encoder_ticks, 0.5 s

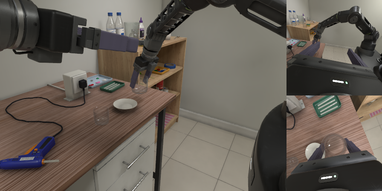R joints -26 65 -61 77 52 39 151, 699 -295 88, 36 -6 -93, -17 -99 0, 78. L joints 76 41 75 100 17 75 77, 465 156 366, -3 -97 -23, -100 5 -5, 110. Torso joints 548. Camera 199 436 424, 50 -76 -41, -83 -55 2
1751,2793,1355,2928,2639,2488,3761,78,2914,2518,2897,3183,2244,2904,2919,110,548

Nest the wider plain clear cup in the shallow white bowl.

1691,2791,1388,2951,2641,2480,3684,77,2913,2518,2897,3183,2244,2904,2920,110,547
